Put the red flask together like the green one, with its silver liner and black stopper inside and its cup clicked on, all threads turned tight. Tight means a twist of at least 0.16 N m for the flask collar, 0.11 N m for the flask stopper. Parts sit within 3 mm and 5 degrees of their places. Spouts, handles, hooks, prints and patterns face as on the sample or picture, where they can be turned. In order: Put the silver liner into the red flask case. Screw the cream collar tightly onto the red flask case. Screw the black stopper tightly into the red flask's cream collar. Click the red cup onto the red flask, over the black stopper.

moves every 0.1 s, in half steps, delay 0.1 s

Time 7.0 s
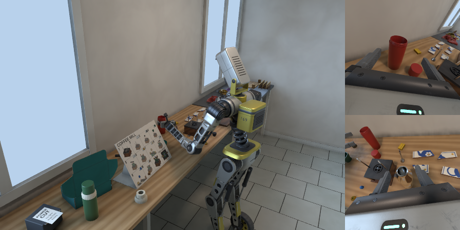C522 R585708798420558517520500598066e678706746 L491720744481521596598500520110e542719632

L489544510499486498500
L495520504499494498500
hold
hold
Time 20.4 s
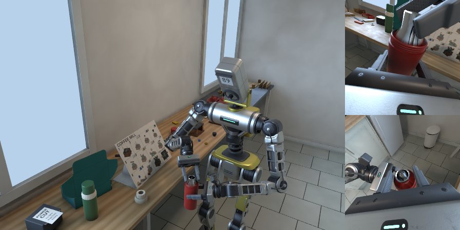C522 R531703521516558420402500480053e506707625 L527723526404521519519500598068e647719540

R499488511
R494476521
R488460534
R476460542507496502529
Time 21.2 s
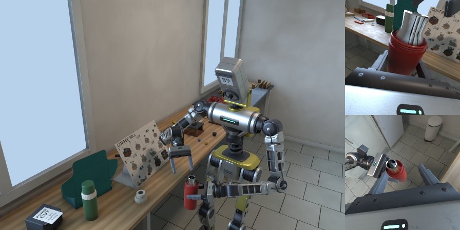C522 R517698533519569431404499472082e496699630 L527724526404521519519500598068e647719540

R407548532530482513500
R407546530530480515500
R407546530530480515500
R407546530530482515500e487474481
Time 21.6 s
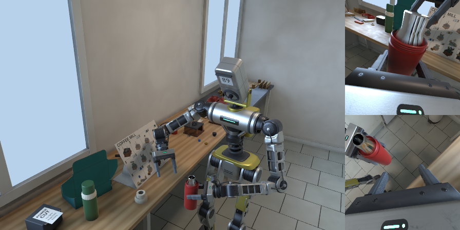C522 R497708539520585451410497458082e490691632 L527724526404521519519500598068e647719540

R407548532530482515500
R409548531530482515500
R417556528530482515500
R428566524529482518500
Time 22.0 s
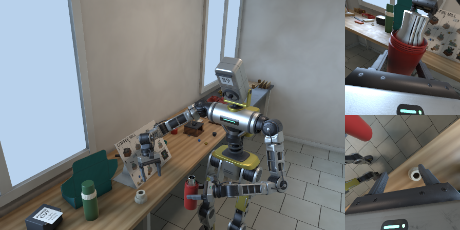C522 R479717545516595472416499446082e487685628 L527724526404521519519500598068e647719540

R443578519525482519500
R456580515524482519500
R468570511518486517500
R479552507513490513500
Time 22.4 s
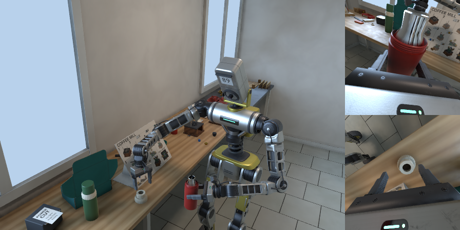C522 R465735549505600495425500434082e488683620 L527724526404521519519500598068e647719540

R489530506507494508500
R496512501503498503500
hold
hold
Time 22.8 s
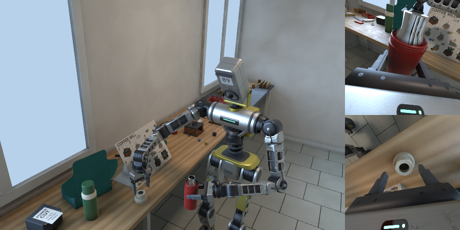C522 R463741550500600500427500431082e489683617 L527724526404521519519500598068e647719540

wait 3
R501500502
hold
hold
R499518496
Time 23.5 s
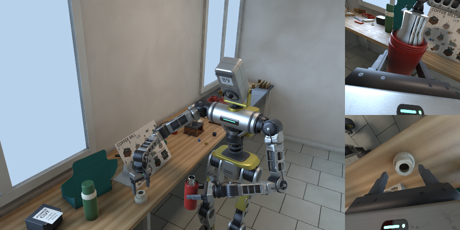C522 R463741550500600500427500431082e489684617 L527724526404521519519500598068e647719540

R497538492
R500540494
R499528498
R500514500
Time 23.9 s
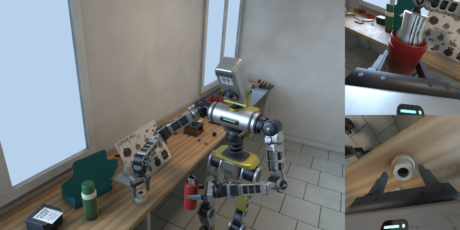C522 R462746549501600500427500431082e491685615 L527724526404521519519500598068e647719540

hold
hold
R500498500500500500460
hold
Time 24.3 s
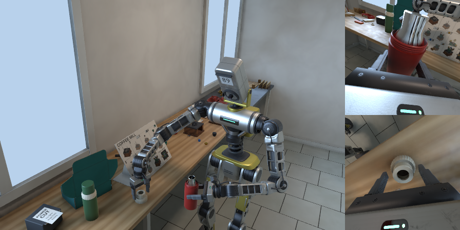C522 R462749549500600500427500431082e491686615 L527724526404521519519500598068e647719540

hold
hold
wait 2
R500484500
R502466499
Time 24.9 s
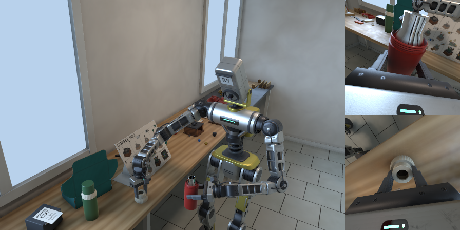C522 R462748549500600500427500431048e491686615 L527724526404521519519500598068e647719540

R511444496500494500500
R527428491500488500500e491488505
R545420485500478500500
R560418477500472500500
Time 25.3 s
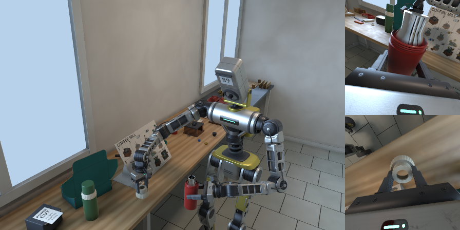C522 R464739549500600500429500429048e489683616 L527724526404521519519500598068e647719540

R566416476502468499500
R568416477502468499500
R569416474500468500500e494458475
R569418474499466498500e489440474
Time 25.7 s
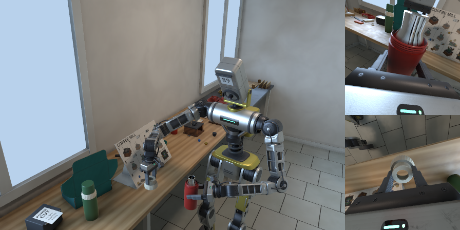C522 R479719544500600500448500414048e488678614 L527724526404521519519500598068e647719540

R568418477501466497500e490426470
R568418477502468499500e495424472
R568416475500468500500e502420468
R568416475499468498500e507412466
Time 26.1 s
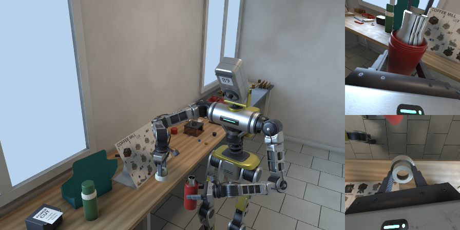C522 R494701538500600501472501404048e486663607 L527724526404521519519499598068e647719540

R568416475499468498500e516408465
R568420475500468500500e524410464
R570434476500468500500e530418469
R569454474499468498500e533448466
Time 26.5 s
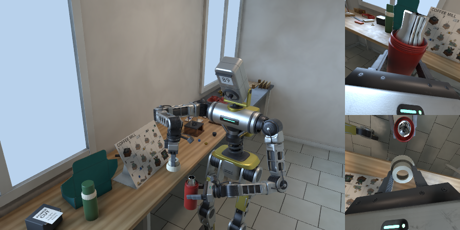C522 R507685533500600501493501400048e490644600 L527723526404521519519500598068e647719540

R571492474499468498500
R571530474500470500500
R558552478500476500500
R542556486500484500500
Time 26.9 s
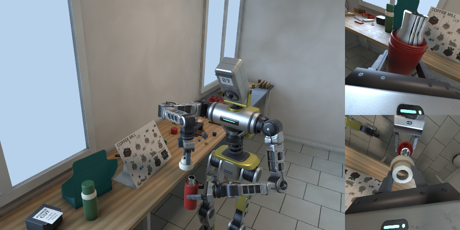C522 R523679528500600501517501401048e497639592 L527724526404521519519500598068e647719540

R523554492500492500500
R508550497
R500542500
R498536501
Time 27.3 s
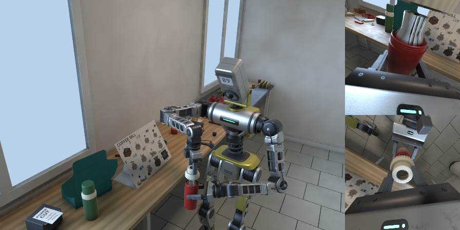C522 R531692525500600501527501404048e499644589 L527724526404521519519500598068e647719540

R500524500
R500514500
hold
hold
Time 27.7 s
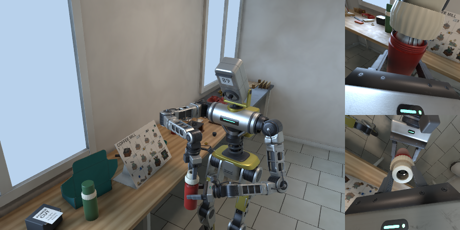C522 R530697525500600501527501404048e498647589 L527724526404521519519500598068e647719540

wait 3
R500502500
R500506500
R500510500
R500512500
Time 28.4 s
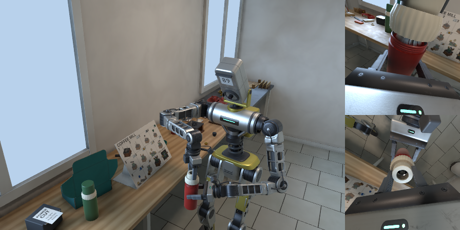C522 R530698525500600501527501404048e498648589 L527724526404521519519500598068e647719540

R500514500
R501514502
R501510502
R498506501
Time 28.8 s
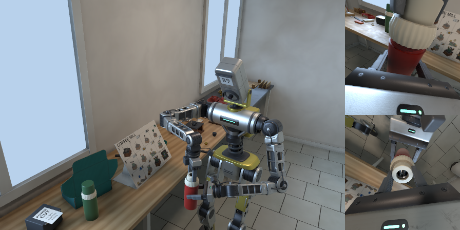C522 R530701525500600501527501404048e498649589 L527724526404521519519500598068e647719540

hold
hold
R500500500
hold
R500500500500504500500
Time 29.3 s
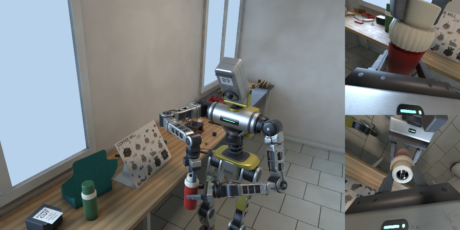C522 R530702525500600501527501404048e498650589 L527724526404521519519500598068e647719540

R500500500500524500500
R500500500500550500500
R500500500500578500500
R500500500500598500500
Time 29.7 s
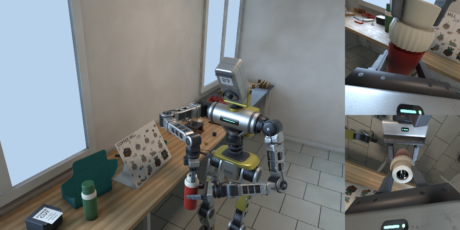C522 R530702525500600501509501400048e498650589 L527724526404521519520499598068e647719540

R500500500501606502500
R500500500501608502500
R500500500500608500500
R500500500500608500500
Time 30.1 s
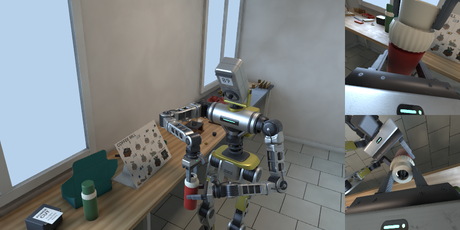C522 R530702525501600500429501429048e498650589 L527724526404521519519499598068e647719540

R500500500500608500500
R500500500501608502500
R500500500500608500500
R500500500500608500500
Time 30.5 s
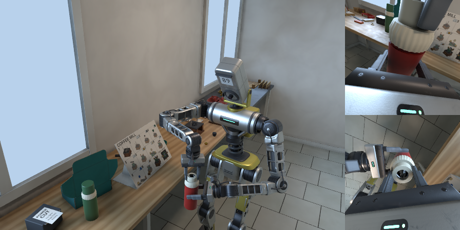C522 R530702525501600500400501502048e497650590 L527724526404521519519499598068e647719540

R500500500502608499500
R500500500502608499500
R500500500500608500500
R500500500500608500500
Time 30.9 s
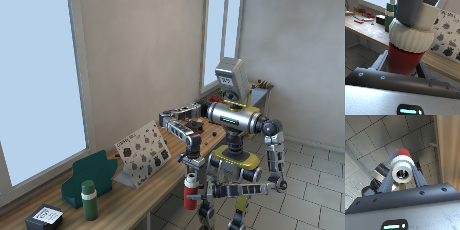C522 R530702525500600499433501574048e497650590 L527724526404521519520499598068e647719540

R500500500500608500500
R500500500500608500500
R500500500500608500500
R500500500502604499500e503492497
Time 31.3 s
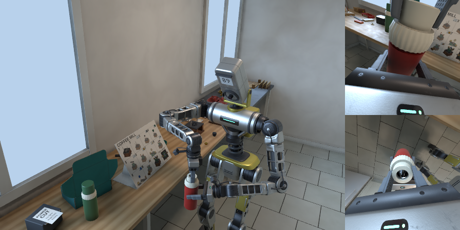C522 R530703525499600499508501600048e497649590 L527724526404521519520499598068e647719540

R500500500502588499500
R500500500500566500500
R498500501500536500500
hold
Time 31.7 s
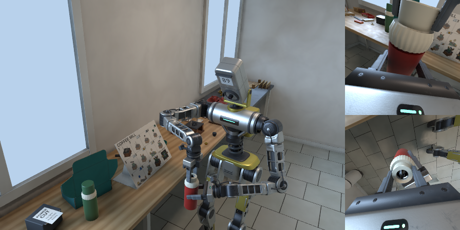C522 R530703525499600500561501579048e498648589 L527724526404521519520499598068e647719540

hold
R500500500
R500500500500500500514
hold
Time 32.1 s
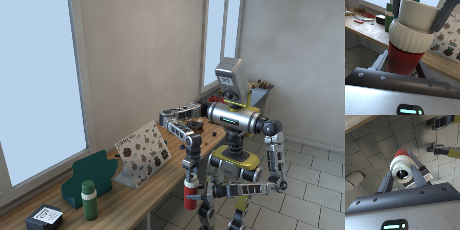C522 R530703525499600500563501578053e498648589 L527724526404522519520499598068e647719540

hold
hold
R501500502500496500500
R501500502500476500500
R500500500500452500500
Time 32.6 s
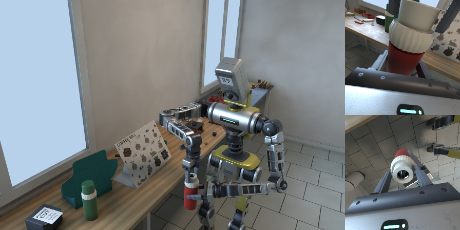C522 R530703525499600500562501578062e498648589 L527724526404521519519500598068e647719540

R502500499500426500500
R502500499500406500500
R500500500500396500500
R500500500500396500500
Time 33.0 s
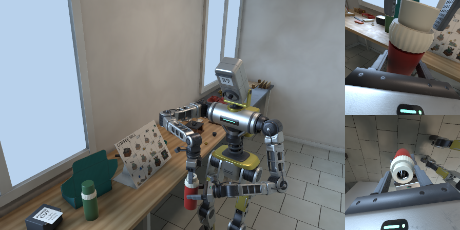C522 R530703525500600499515501599062e498649589 L527724526404521519519500598068e647719540

R500500500500396500500
R500498500500394500500
R500498500500394500500
R500500500500396500500
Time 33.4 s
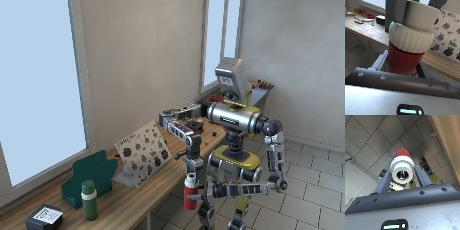C522 R530703525500600500440500580062e497649590 L527724526404521519519500598068e647719540

R500500500500396500500
R501500502500396500500
R501500502500396500500
R500498500500396500500
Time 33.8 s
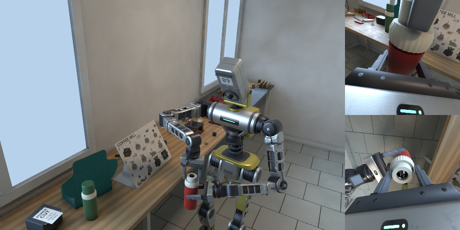C522 R530703525500600500401500514062e497649589 L527724526404521519519500598068e647719540

R500498500500396500500
R500500500500396500500
R500500500499396498500
R500500500499394498500
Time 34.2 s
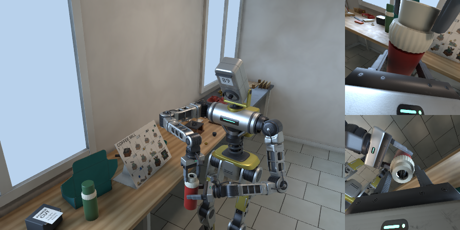C522 R530702525500600500420500440062e498650589 L527724526404521519519500598068e647719540

R500500500500394500500
R500500500500396500500
R500500500500396500500
R500500500500396500500
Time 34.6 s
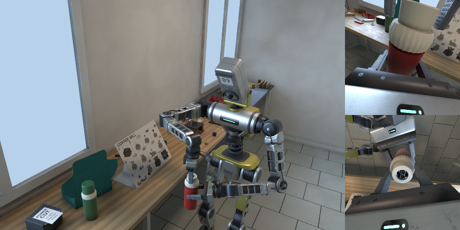C522 R530702525500600501486501401062e498650589 L527724526404521519519500598068e647719540

R500500500500396500500
R500498500500396500500
R500498500500396500500
R500500500500398500500
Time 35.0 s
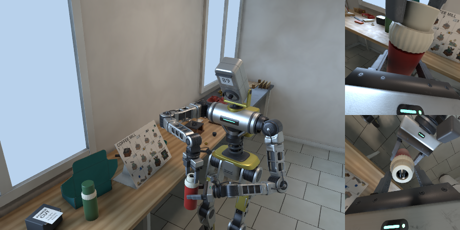C522 R530702525500600501560501420062e498650589 L527724526404521519519500598068e647719540

R501500502500414500500
R501500502500436500500
R500500500500466500500
hold
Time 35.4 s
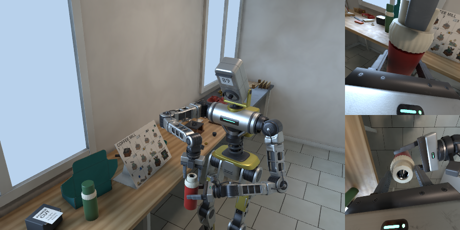C522 R530702525499600501594501467062e498650589 L527724526404521519519500598068e647719540

hold
R500500500500500500480
hold
hold
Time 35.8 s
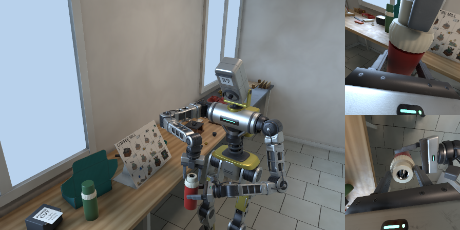C522 R530702525499600501597501476058e498650589 L527724526404521519519500598068e647719540

hold
R500500500500504500500
R500500500500524500493
R500500500500548500504
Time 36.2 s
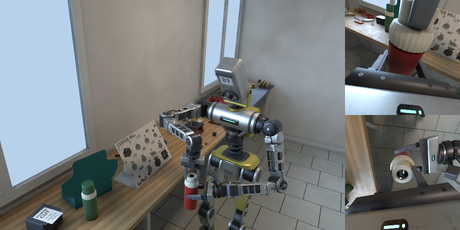C522 R530702525499600501597501475049e498650589 L527724526404521519520500598068e647719540

R500500500500576500500
R500500500500594500500
R501500502500602500500
R501500502498604501500
